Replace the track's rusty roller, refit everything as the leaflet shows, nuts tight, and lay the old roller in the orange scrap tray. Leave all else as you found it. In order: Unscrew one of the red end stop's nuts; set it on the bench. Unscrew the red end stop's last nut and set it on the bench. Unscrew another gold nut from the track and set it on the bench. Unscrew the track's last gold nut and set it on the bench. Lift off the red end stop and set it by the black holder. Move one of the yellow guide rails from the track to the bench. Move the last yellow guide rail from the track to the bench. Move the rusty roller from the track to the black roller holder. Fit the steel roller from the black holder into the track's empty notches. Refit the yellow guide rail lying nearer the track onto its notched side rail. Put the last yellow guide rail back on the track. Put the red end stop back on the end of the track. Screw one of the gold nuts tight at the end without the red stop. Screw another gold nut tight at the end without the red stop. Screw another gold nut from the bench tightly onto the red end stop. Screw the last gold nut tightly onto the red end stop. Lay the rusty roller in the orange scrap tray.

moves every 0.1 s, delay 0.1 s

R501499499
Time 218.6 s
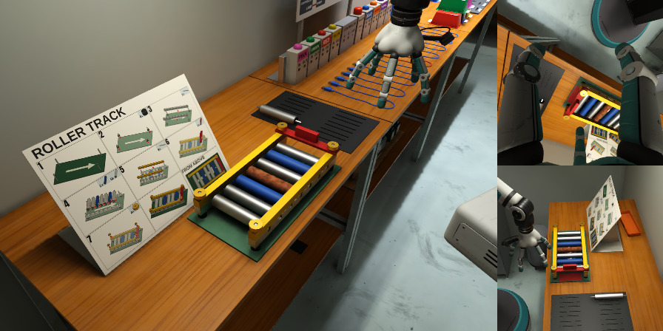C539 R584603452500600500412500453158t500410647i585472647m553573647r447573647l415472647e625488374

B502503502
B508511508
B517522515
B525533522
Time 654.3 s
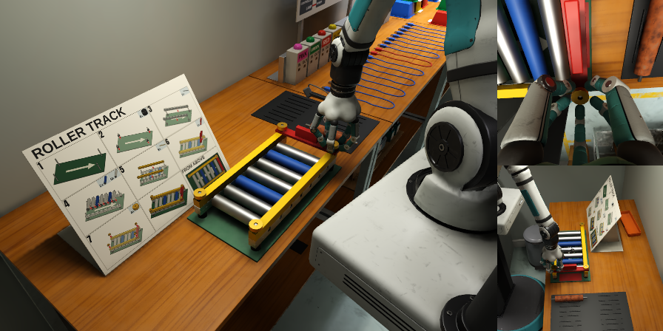C539 R557644452500600500600500509036t500474646i525492647m515521647r485521647l475492646e569497396

R501498499500446500500
R501499499500446500500
R500500500500446500500
R500500500500446500500
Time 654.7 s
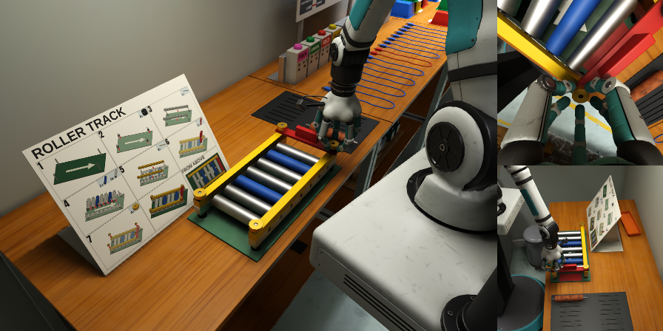C539 R557644452500600500555500584036t500474646i524492647m515521647r485521647l475492646e569497396

R500500499500446500500
R500499499500446500500
R501499499500446500500
R501499499500446500500
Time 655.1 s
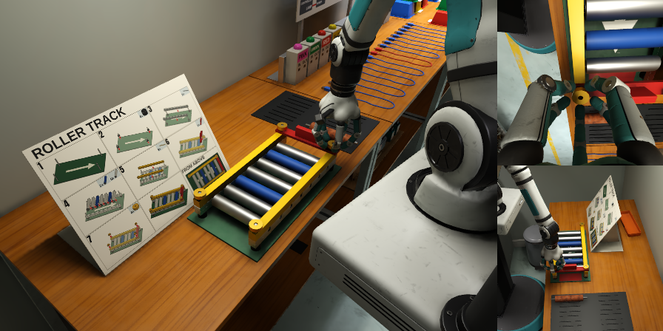C539 R557644452500600500488500599034t500474646i524492647m512521646r485521647l475492646e569497396

R500499499500446500500m504500501
R500499500500446500500m504501501
R500500500500445500500
R501500499500445500500m501501500
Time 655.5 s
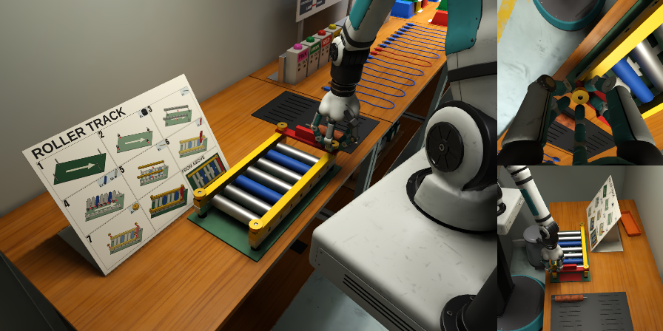C539 R557644452500600500420500560036t500474646i524492647m516521647r485521647l475492646e569497396

R501499499500446500500
R501499499500446500500m499500500
R501499499500446500500
R500500500500446500500r500504501
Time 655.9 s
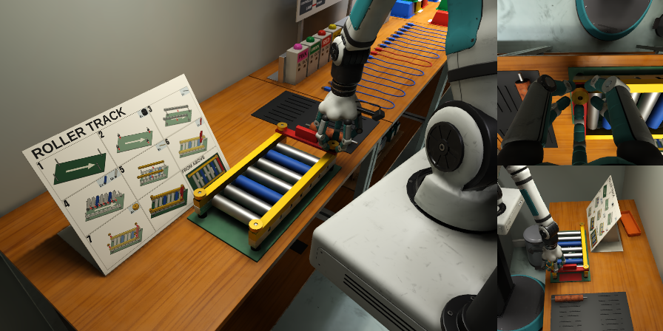C539 R557643452499600500401499484035t500474646i524492647m516521647r485518646l475492646e569497396

R500500500501446500500r500504501
R500500499501446500500r500502501
R501500498500446500500i498501500m499499500r501499500l501500500
R501501499500446500500t500504501i495502500m497496500r503495500l504501501
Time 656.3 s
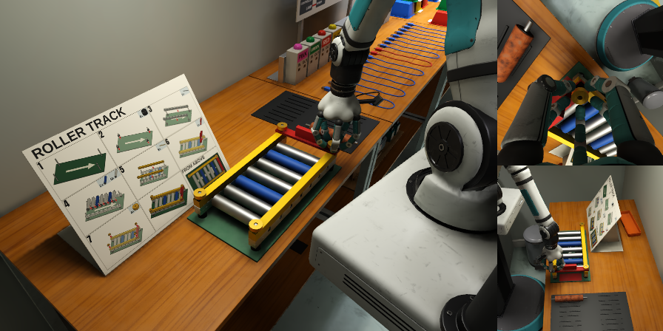C539 R557644452500600500443500418036t500474646i524492647m515521647r485522647l477491646e569497396

R501501500500447500500l503502501
R500501499500462500500t500504501i495502500m497495500r503495500l498501501
R500501498500483500500t500506500i494502500m497495500r503495500l497501500
Rt500506500i497501500m497495500r501500500
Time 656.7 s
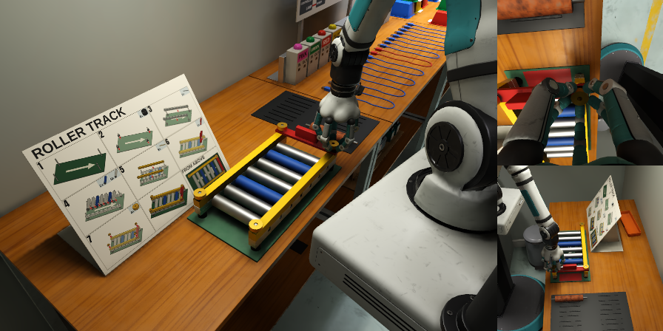C539 R557644452500600500493500400026t500479647i520494648m512516647r487517647l478492647e569497396

Rt500502499i497501499m499499499r502498499l501502499
R501500499500501500500t500506497i492503496m496494496r506493496l508503497
R500500499500516500500t500510494i486504492m492490492r510488492l514505494
R500500499500538500500t500513493i483505490m490487491r511486490l516505492
R501500499500551500500t500509495i488504493m493491494r507490493l510502495
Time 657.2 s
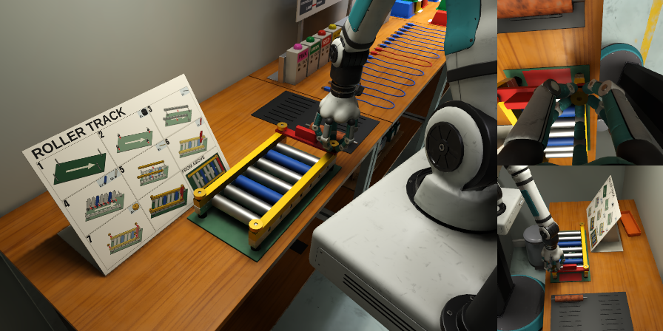C539 R557644452500600500477500403023t500480647i519494647m512515646r488516647l480495646e569497396

R501499500500554500500m492492495r507490494l509500496
R501499500500554500500m492491494l510500495
R501499500500554500500t500510495i486504493m491490493r509488493l512501494
R501499499500554500500t500511495i485504492m490488492r510487492l514502494
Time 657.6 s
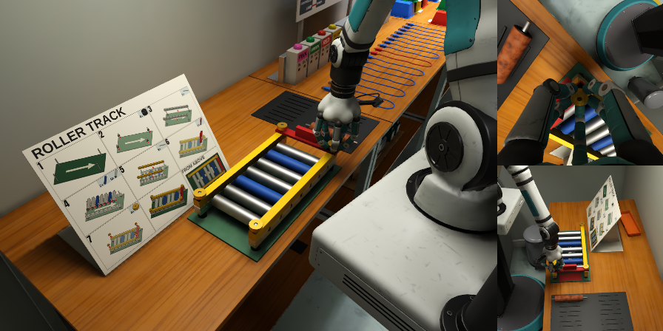C539 R557645452500600500415500448023t500480647i518495647m511515647r488516647l480494646e569497396

R501499500500554500500t500511494i484504491r511486491l514502493
R501499500500554500500
R502499499500554500500r510487491
R502499499500554500500
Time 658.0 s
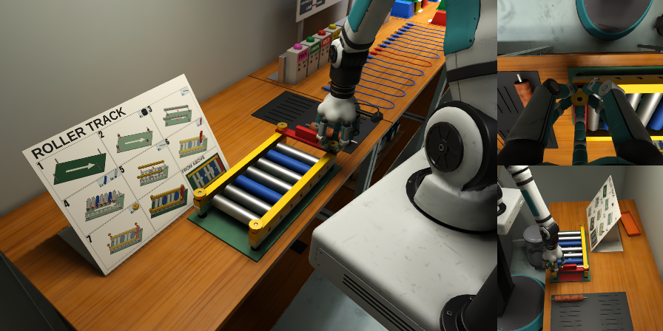C539 R557645452500600500403500525023t500481647i518495647m511515646r488516647l480494646e569497396

R502499499499555500500
R502499499499555500500
R502499499500554500500
R502499499500554500500
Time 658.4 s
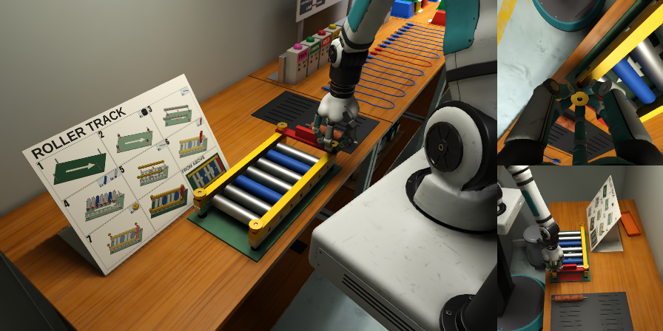C539 R557645452500600500451500587023t500481646i519495647m512515647r489516647l480494646e569497397

R502499499500554500500
R502499499500554500500
R502499498500554500500m488488491l514500493
R502499498500554500500
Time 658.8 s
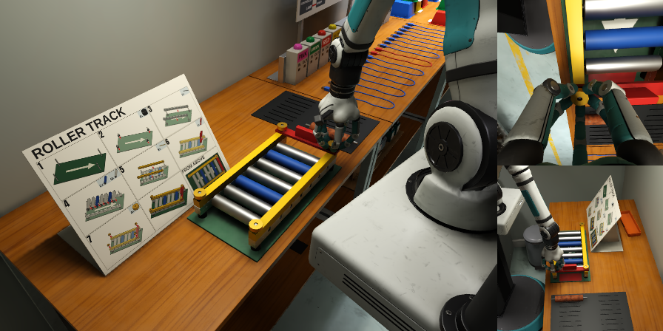C539 R557645452500600500528500596023t500480647i519494647m512515647r489516646l480494646e569497397

R502499498500554500500
R502499498500554500500
R501499498500554500500
R501499498499555500500
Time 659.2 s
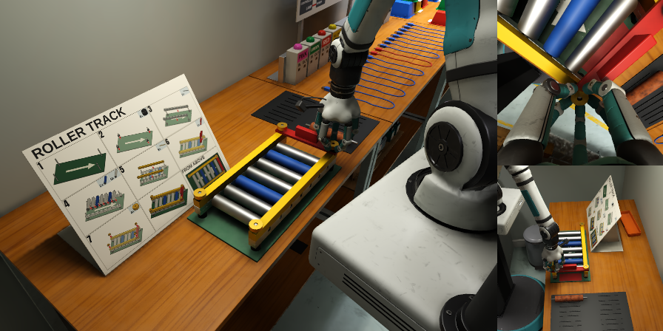C539 R557645452500600501588500547023t500480647i519494647m512514646r489515646l480494646e569497397

R501499498499555500500
R501499498500554500500
R501499498500554500500
R501499498500554500500t500507497i490503495m493493496r506493496l509501497
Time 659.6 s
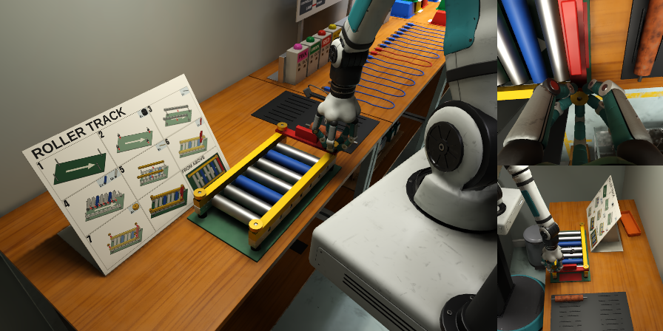C539 R557645452500600500595500469023t500480647i519494647m511514646r488515646l480493646e569497397

R501499499500554500500t500501499i498501499m499499499r501499499l502500499
R500499499500549500500t500499500i501500500m500501500r500501500l499500500
R500499499500530500500m501501500r500501500
Ri501500500
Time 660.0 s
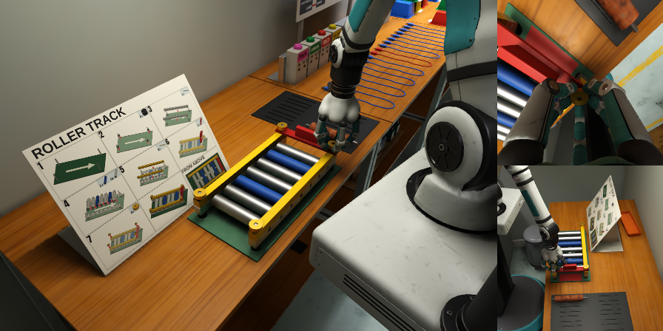C539 R557645452500600500550500414026t500478647i520494647m512515647r488517647l479493646e569497397

Rt500499500m500501500r499501500l499499500
R501500499500500500500t500496499i504499499m502503499r497503499l496498499
Rt500495499i505498499m503506499r497504499l495497499
Rt500497500i504498500r498503500l496498501
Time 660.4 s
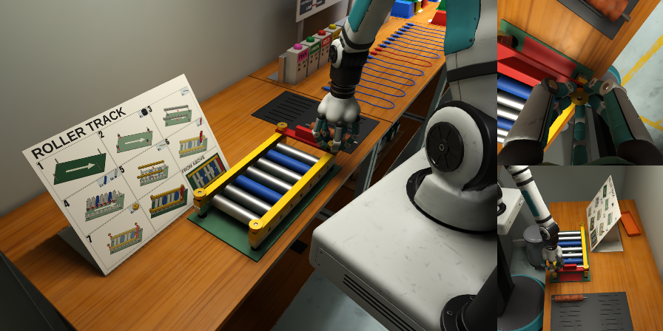C539 R557645452500600500547500412030t500476647i522493647m514517646r486518646l477492646e569497397

R501499499500495500500i502499500m501503500l498500501
R501499499500476500500m500501501l501501501
R501499500500456500500
R500498500500447500500
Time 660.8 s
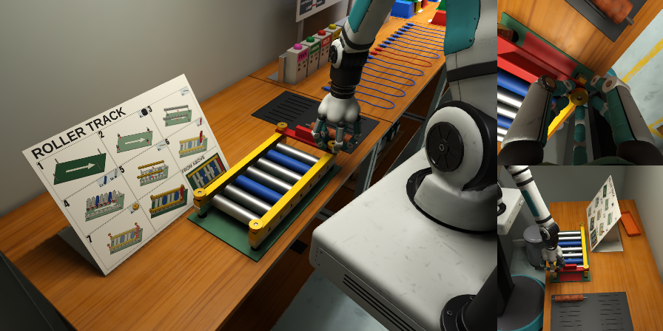C539 R557645452500600500566500425036t500474647i525492647m516521646r485521647l474492647e569497397

R500497499500446500500
R501497499500446501500
R501497499500446501500
R501498499500446500500
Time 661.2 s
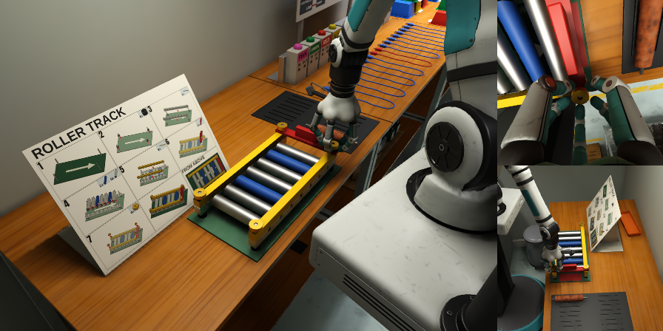C539 R557644452500600500600500496036t500474647i525492646m515521647r485521647l475492647e569497396

R501499499500446500500
R501499499500446500500
R500499500500446500500
R499500500500446500500i502496501
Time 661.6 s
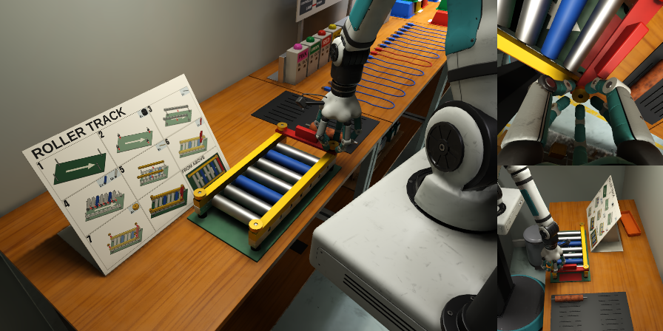C539 R557644452500600500573500569036t500474647i523495646m515521647r485521647l475492647e569497396

R500500499500446500500i502497501
R501499499500446500500i501499501
R501499499500446500500
R501499500500446500500i500501500
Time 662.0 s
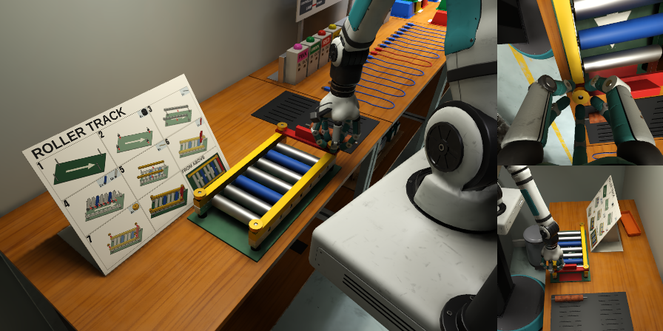C539 R557644452500600500501500600036t500474647i525491647m515521647r485521647l475492647e569497396

R500500499500446500500
R500500500500446500500m504501501
R500500499500446500500m504501501
R501499499500446500500m501501500
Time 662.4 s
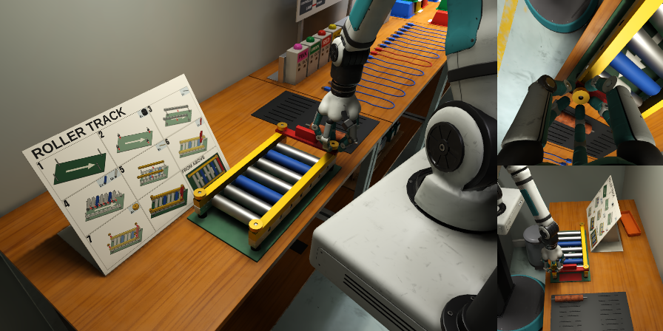C539 R557644452500600500429500571036t500474647i525492647m515521647r485521647l475492647e569497396

R501499499500446500500
R501499500500446500500
R500499499500446500500r500501500
R500500499500446500500r500504501
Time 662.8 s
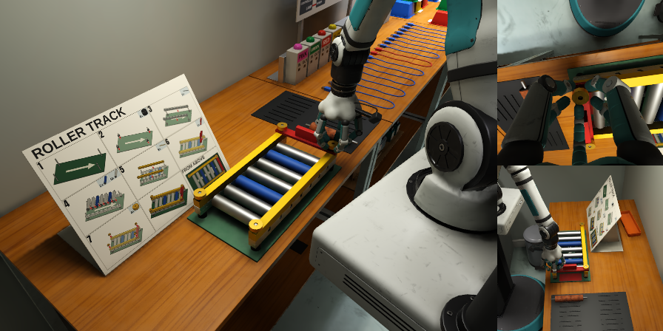C539 R557644452500600500400500499035t500474647i525492647m515521647r485518646l475492647e569497396

R500500499500446500500r500505501
R500500500500446500500r500502501
R501501499501446500500t500501500i499500500m500499500r500499500
R501502499501446500500t500505500i495501500m498497500r502496500l504501500
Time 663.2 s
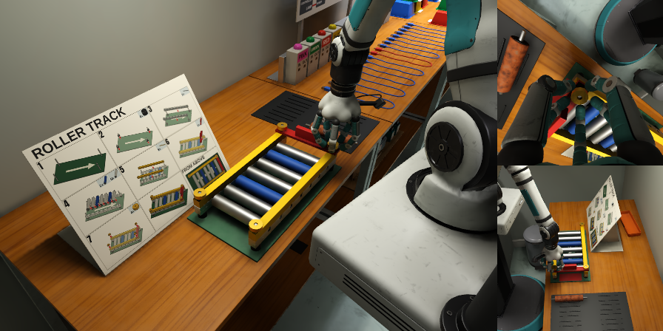C539 R557644452500600500431500427037t500474647i525492647m515521647r485522647l475492647e569497396

R501501499500446500500t500506500m497496500r503495500l504502500
R499501499500457500500t500506500i495502500m497496500r503496500l499503501
R499501499500479500500t500506500i495502500m497496500r503495500l496503501
Rt500504500i495502500m497496500r500500499
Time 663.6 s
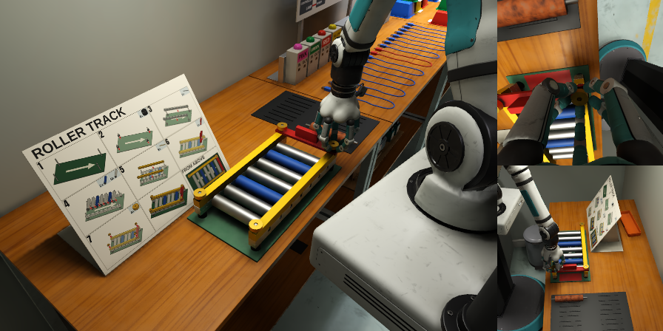C539 R557645452500600500492500400027t500480647i520493647m513518647r487518647l481490646e569497397

Rt500500499m497496499
Rt500505497i494502497m497495497r505493496l504504498
R500500498500512500500t500509495i489503494m494491494r509488494l511505495
R500500498500533500500t500513493i485505490m491488491r511485491l515507491
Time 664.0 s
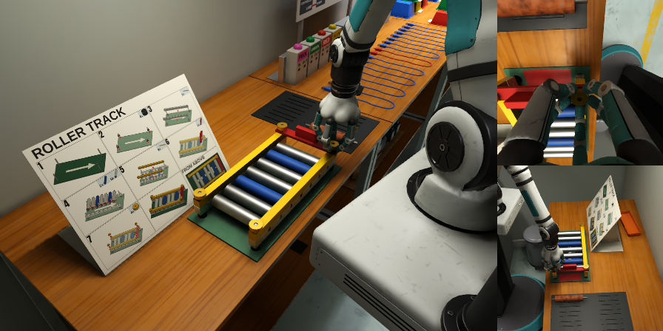C539 R557645452500600500487500401024t500481647i518494647m512515647r488517647l481491646e569497396

R500500499499549500500t500513494m490489492r509486492l514506492
R501500499499554500500l513505493
R501500499499555499500t500512494m489490492
R500500499500555499500i486505492l513505493
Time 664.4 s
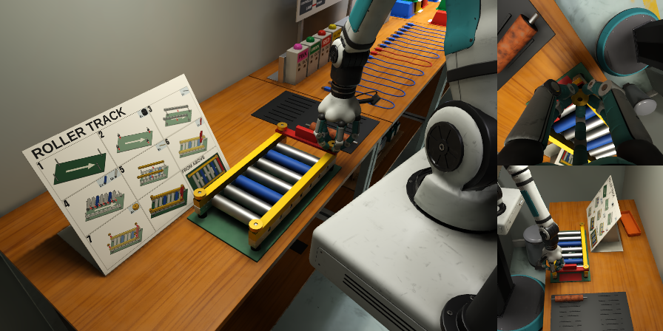C539 R557645452500600500423500437023t500482647i518495646m512515646r489517647l482492646e569497397

R500500499500554500500
R500499499500554500500
R501500499500554500500
R501500499500554500500
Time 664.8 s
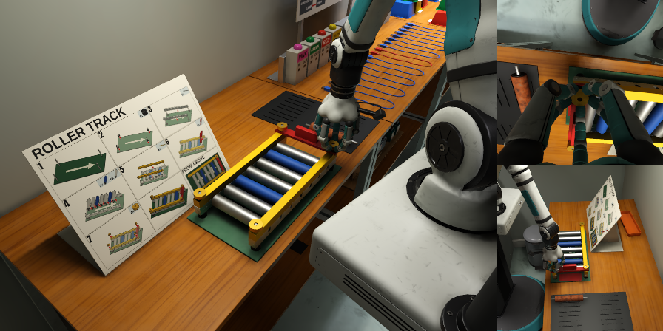C539 R557645452500600500402500521023t500482647i518495646m512515646r489517647l482492645e569497397

R501500500500554500500m489490492r507485492l514504493
R501500500500554500500
R501499500500554500500
R501500500500555500500
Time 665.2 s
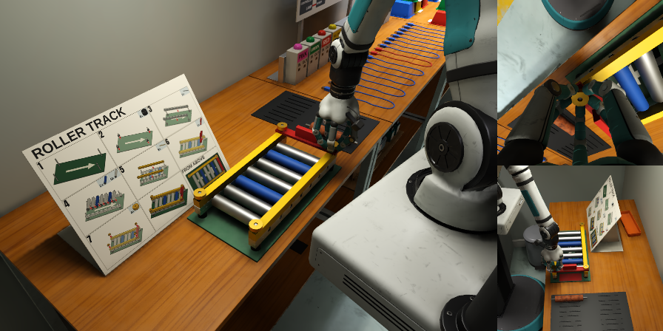C539 R557645452500600500447500585023t500482647i518495646m512516646r488517647l482491646e569497397

R502500500500555500500
R502499500500554500500
R502500500500554500500i485503492m488491492
R502500500500554500500
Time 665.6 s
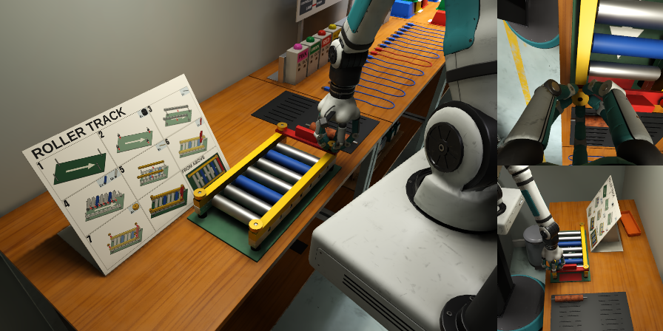C539 R556645452500600500514500599023t500482647i518495646m512516646r488517647l482491646e569497397

R502500499500554501500
R502500499500554501500
R503500499500554500500
R502500499500554500500
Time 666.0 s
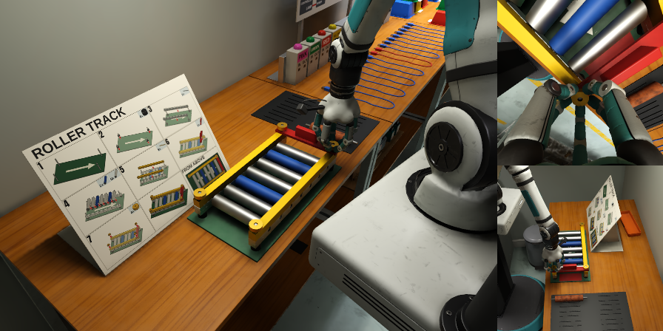C539 R557645452500600500581500559023t500481647i518494647m512515646r489516647l482491646e569497397

R502500499499555500500
R502500499499555500500
R502500498500554500500
R502500498500554500500
